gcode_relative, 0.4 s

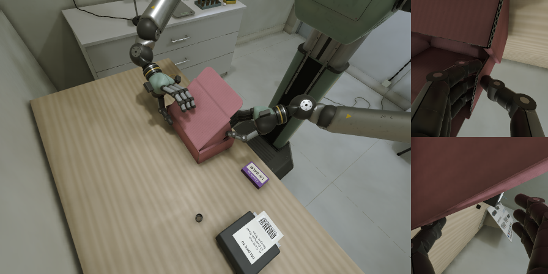R 640 -94 112, -1 90 -43, -37 40 84, 96, tips 0 -58 145, 23 56 147, 0 56 147, -23 56 147. L 545 61 117, 80 -45 -40, 41 89 -20, 0, tips 0 9 144, 23 -6 147, 0 -7 147, -23 -9 147. Base. Camera 880 278 625, -41 -39 -82, -78 62 10

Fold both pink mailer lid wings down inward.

T1 G91 G1 X0.4 Y0.1 Z-0.1 A0.0 B0.0 C0.0 S97.0
T2 G91 G1 X0.0 Y0.0 Z0.0 A0.0 B0.0 C0.0 S8.0
T2 M100 (thumb) 0.0 6.3 0.4
T2 M100 (index) 0.0 -7.7 0.2
T2 M100 (middle) 0.0 -7.1 -0.6
T2 M100 (ring) 0.0 -7.3 -0.4
